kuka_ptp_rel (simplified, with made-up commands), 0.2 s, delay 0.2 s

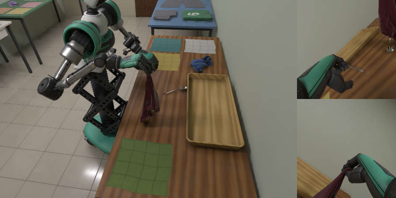R joints -35 47 58 141 62 -39 12, 423 -377 1162, 70 6 -71, 70 6 71, 0, tips 15 55 118, 25 54 125, 4 55 125, -12 49 122, -27 52 109. L joints 32 21 -64 132 -7 -94 54, 372 -42 951, 25 -6 -97, -94 24 -25, 39, tips 15 -20 124, 21 -74 125, 4 -74 125, -12 -75 121, -28 -77 110. Torso joints 294. Base. Camera 566 -1150 1680, -14 74 -66, 99 16 -3

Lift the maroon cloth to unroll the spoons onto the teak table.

L: GRIP(39.6)
